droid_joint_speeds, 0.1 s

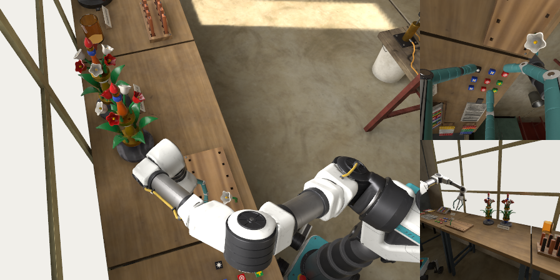R joints 119 12 109 97 -119 -88 130, 277 -517 195, 1 42 -91, -67 68 30, 54, tips 0 -33 199, 29 17 199, -29 17 200. Torso joints 402. Base. Camera 535 -295 1289, -40 -29 -87, -60 80 1

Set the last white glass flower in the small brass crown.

[-0.62, 0.15, 0.11, -0.35, -0.36, -0.26, 0.78, 0.69, 0.000, 0.000, 0.000, 0.000, 0.000, 0.000, 0.000, 0.000, 0.000, 0.002, 0.000, 0.000, 0.00]
